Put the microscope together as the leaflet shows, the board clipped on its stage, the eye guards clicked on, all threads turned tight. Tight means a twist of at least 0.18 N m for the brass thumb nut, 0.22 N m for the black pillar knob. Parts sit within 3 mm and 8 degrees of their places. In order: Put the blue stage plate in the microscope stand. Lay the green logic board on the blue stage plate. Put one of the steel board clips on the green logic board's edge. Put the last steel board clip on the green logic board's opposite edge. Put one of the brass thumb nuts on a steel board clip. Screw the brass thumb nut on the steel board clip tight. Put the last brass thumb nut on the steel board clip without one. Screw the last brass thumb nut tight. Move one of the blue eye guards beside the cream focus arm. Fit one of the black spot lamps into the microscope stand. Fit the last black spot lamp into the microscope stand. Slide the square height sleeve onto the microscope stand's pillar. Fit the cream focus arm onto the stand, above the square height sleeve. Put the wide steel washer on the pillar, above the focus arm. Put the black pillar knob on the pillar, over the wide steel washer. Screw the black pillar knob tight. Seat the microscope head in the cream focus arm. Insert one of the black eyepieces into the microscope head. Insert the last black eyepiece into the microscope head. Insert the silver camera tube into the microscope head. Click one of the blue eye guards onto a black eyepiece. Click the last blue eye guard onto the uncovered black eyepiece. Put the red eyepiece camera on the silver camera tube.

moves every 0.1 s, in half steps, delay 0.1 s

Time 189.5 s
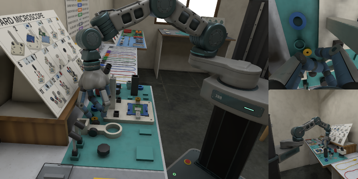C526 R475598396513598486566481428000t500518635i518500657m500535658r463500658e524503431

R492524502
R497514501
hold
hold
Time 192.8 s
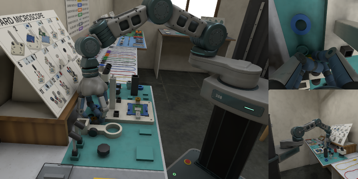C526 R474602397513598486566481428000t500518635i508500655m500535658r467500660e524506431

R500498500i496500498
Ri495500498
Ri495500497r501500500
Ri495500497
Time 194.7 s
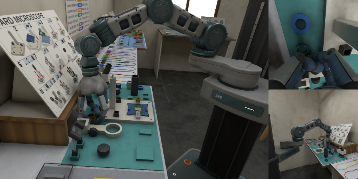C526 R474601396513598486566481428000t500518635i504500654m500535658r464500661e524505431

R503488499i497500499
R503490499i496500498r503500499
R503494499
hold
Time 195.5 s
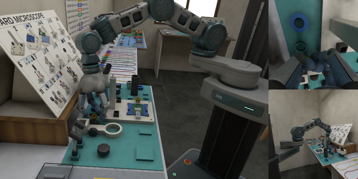C526 R474596396513598486566481427000t500518635i504500654m500535658r463500661e525503431

R527456478508528502500
R548464473517556503500
R564478470520574505500
R568492470521584508500
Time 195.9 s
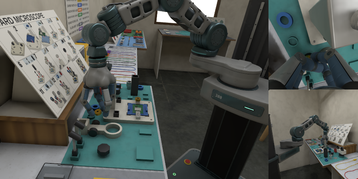C526 R483590391506599492537490408000t500518635i504500654m500535658r463500661e535492427

R569502473519588511500e564468470
R565506476517588515500
R566508478513586517500
R565510476512586519500
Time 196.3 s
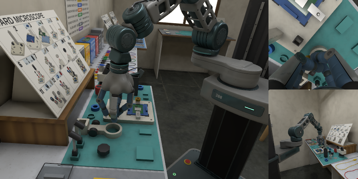C526 R497591386495600504474502403000t500518635i504500654m500535658r463500661e547486420

R565510476508586521500
R565510476507586523500e547500460
R567514477504586525500e547506460
R568516475502584529500e549508459
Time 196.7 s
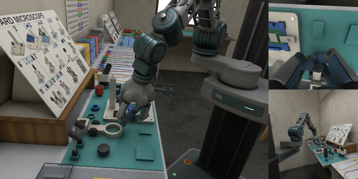C526 R511594381484597516422497438000t500518635i504500654m500535658r463500661e558485412

R563518476500574528500
R553520480499560522500
R533526487498536515500
R516526493499516506500
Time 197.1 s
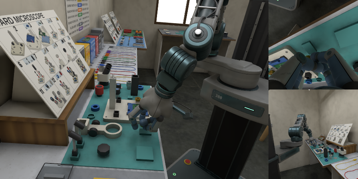C526 R522599377476594524404481478000t500518635i504500654m500535658r463500661e565488405

R505516499
hold
R500500500500500500500
hold
hold
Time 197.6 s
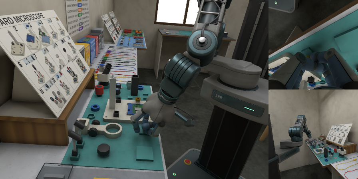C526 R522600377476594524404481479000t500518635i504500654m500535658r463500661e565489403

R499504502
R500508500
R500508500
R500508500
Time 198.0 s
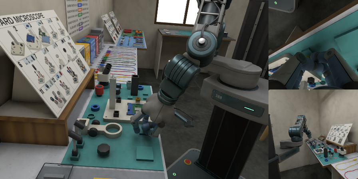C526 R522601377476594524404481479000t500518635i504500654m500535658r463500661e564489403

hold
hold
hold
Ri502500500r497500500
hold
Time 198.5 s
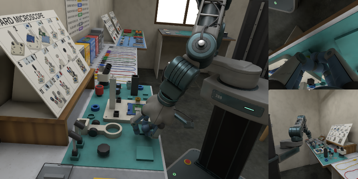C526 R522602377476594524404481479000t500518635i504500653m500535658r463500661e564490403

Ri502500500
Ri502500500r497500500
Ri503500501r496500500
Ri504500502r498500499
Ri505500502r498500499
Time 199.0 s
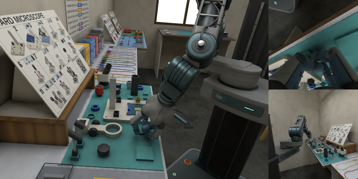C526 R522602377476594524404481479000t500518635i507500654m500535658r458500661e564490403

Ri505500502r498500499
Ri505500502
Ri505500502r498500499
Rr498500499
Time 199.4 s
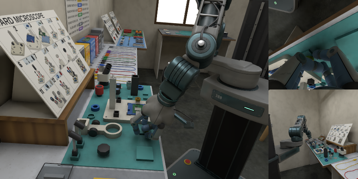C526 R522602377476594524404481479000t500518635i514500657m500535658r456500660e564490403

Rr498500499
R500498500i502500501r498500499
R500488500i504500501r498500499
R500478500i502500501
R500476500r500500499
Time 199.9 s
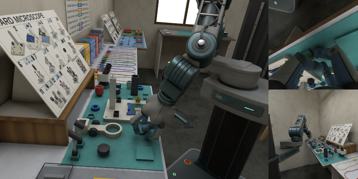C526 R522600377476594524404481479000t500518635i517500658m500535658r454500659e565488404

R500480500i499500500
R500490500r501500499
hold
hold
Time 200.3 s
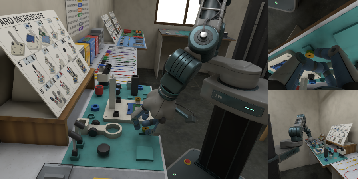C526 R522597377476594524404481479000t500518635i516500658m500535658r454500658e565487405

R499490502499490495500t500484511i510500500m500491500r518500500
R497482505498476487500t500456522r519500500
R497484510496456479500
R497490510494440471500t500473510e488482549
